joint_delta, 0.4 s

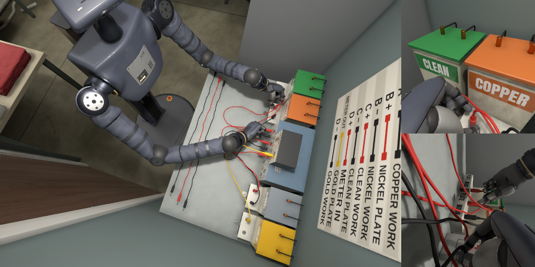R joints 48 12 -51 68 74 -31 -94, 688 60 57, 78 24 -57, -19 97 16, 0, tips 20 38 125, 17 50 125, 7 44 67, -10 40 59, -21 40 53. L joints 31 12 -15 92 -6 -76 81, 684 227 77, 47 -33 -82, -57 -82 0, 11, tips 15 -28 124, 15 -66 125, 7 -44 74, -10 -40 66, -22 -39 59. Torso joints 663. Base. Camera 573 -275 975, -17 20 -97, 88 48 -5

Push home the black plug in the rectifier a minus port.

R508492505477514506476500t497523491i503481490m500501496r499502498l500501498 L502499500494500503500499t500500500i499501500m500500499r500500500l500500500 B500500500
